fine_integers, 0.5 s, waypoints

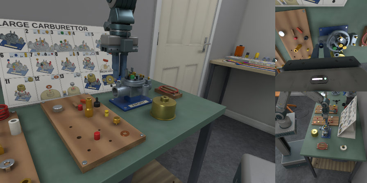R 548 -178 102, 0 0 -100, -31 -95 0, 15. Camera 236 237 243, 46 -81 -36, -85 -52 7
54760,-17780,10157,31014,-4916,4,1453

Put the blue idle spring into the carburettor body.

54775,-17785,9466,31018,-4916,5,1248
